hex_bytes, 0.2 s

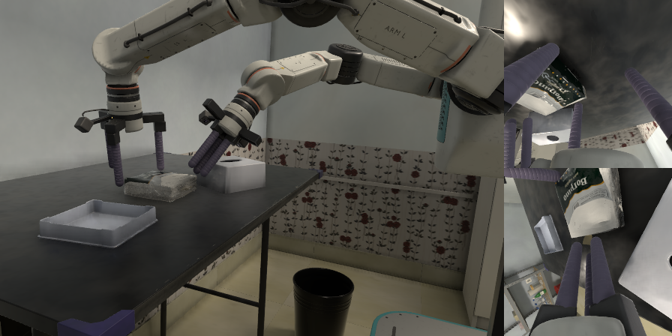R -106 142 744, -53 75 -40, -22 33 92, 18. L -263 162 788, 2 98 18, -84 -9 54, 113. Camera 953, 1 18 98, 100 -4 0

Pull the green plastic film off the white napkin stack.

8577C9792800800800D7A80080080080080080005A
